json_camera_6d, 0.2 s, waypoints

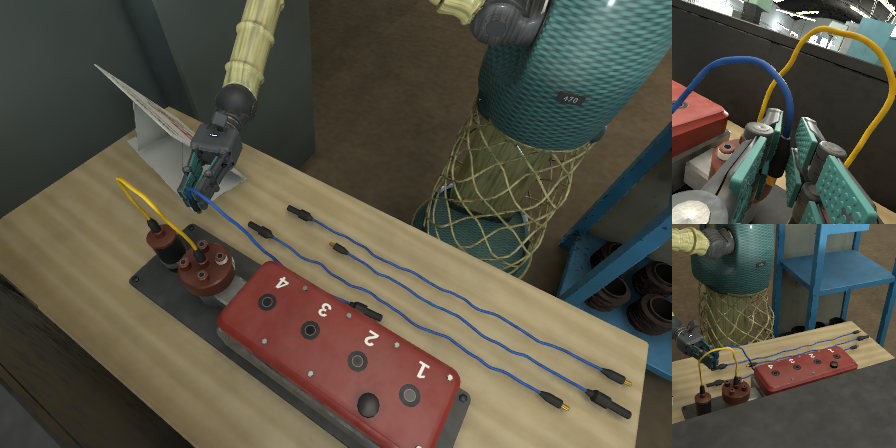R -258 -56 662, -19 85 -49, -98 -17 8, 15. Camera 1566, 1 -59 -81
{"arm": {"position": [-0.258, -0.056, 0.662], "rotation": [0.019, -0.493, -0.870, -0.982, -0.174, 0.077], "gripper": 0.015}}

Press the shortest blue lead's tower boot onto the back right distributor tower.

{"arm": {"position": [-0.268, -0.035, 0.658], "rotation": [0.016, -0.508, -0.861, -0.980, -0.179, 0.087], "gripper": 0.008}}
